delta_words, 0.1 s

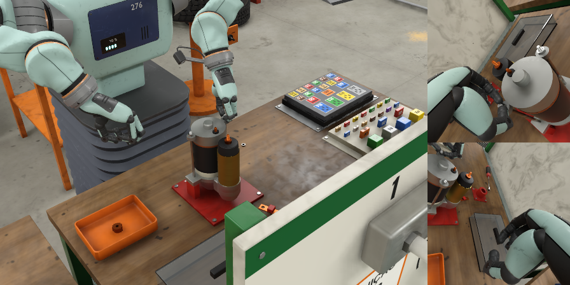R -187 543 726, 1 100 0, 98 -1 -20, 6, tips 14 26 91, 15 53 92, 5 36 62. L 5 615 908, 0 100 0, -41 0 91, 1, tips 15 -29 91, 15 -47 92, 5 -36 56. Base. Camera 795, -2 60 80, 100 3 0

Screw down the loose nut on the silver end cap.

R right 0 tipaway 0 close 1t500500500i500500500m500500500 L down 1 away 2 cw 26 tipleft 1 close 1t501492496i502507496m500500498 B500500500
